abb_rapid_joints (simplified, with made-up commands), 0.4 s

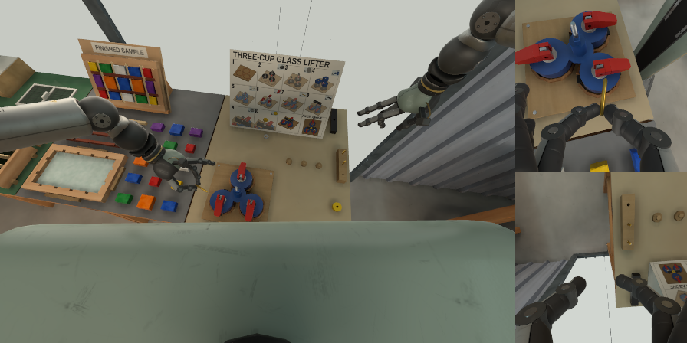R joints 116 63 -125 98 -77 9 43, 507 -432 228, 1 0 -100, 18 98 0, 35, tips 0 -27 145, 23 102 129, 0 25 146, -23 103 129. L joints 84 65 -111 117 -54 17 114, 355 206 121, -24 -49 -83, -90 43 1, 2, tips 0 12 145, 23 -87 140, 0 -8 147, -23 -87 141. Torso joints 879. Base. Camera 116 -1 723, 42 0 -91, -1 -100 0
T_ROB_R: MoveAbsJ [115.6,62.9,-124.6,97.9,-76.6,9.4,42.9], v10, fine, tool0;
T_ROB_R: g_MoveTo 34.6;
T_ROB_R: Set_thumb [0.0,-27.3,144.8];
T_ROB_R: Set_index [23.0,102.1,129.3];
T_ROB_R: Set_middle [0.0,25.0,146.3];
T_ROB_R: Set_ring [-23.0,102.5,129.3];
T_ROB_L: MoveAbsJ [83.8,65.4,-111.0,116.9,-54.0,16.7,113.8], v10, fine, tool0;
T_ROB_L: g_MoveTo 1.8;
T_ROB_L: Set_thumb [0.0,11.7,144.9];
T_ROB_L: Set_index [23.0,-87.4,140.3];
T_ROB_L: Set_middle [0.0,-7.8,147.1];
T_ROB_L: Set_ring [-23.0,-87.1,140.5];
Set_torso [878.8];
Set_base [0.0,0.0,0.0];

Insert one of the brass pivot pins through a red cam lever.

T_ROB_R: MoveAbsJ [115.4,62.7,-124.7,97.6,-76.5,9.5,42.7], v10, fine, tool0;
T_ROB_R: g_MoveTo 34.7;
T_ROB_R: Set_thumb [0.0,-26.6,145.2];
T_ROB_R: Set_index [23.0,102.0,129.4];
T_ROB_R: Set_middle [0.0,24.9,146.3];
T_ROB_R: Set_ring [-23.0,102.4,129.4];
T_ROB_L: MoveAbsJ [70.2,71.9,-112.3,113.1,-35.3,18.4,115.0], v150, fine, tool0;
T_ROB_L: g_MoveTo 0.0;
T_ROB_L: Set_thumb [0.0,5.7,142.9];
T_ROB_L: Set_index [23.0,-83.9,142.1];
T_ROB_L: Set_middle [0.0,2.4,141.9];
T_ROB_L: Set_ring [-23.0,-83.6,142.3];
Set_base [-0.2,-0.1,0.0];
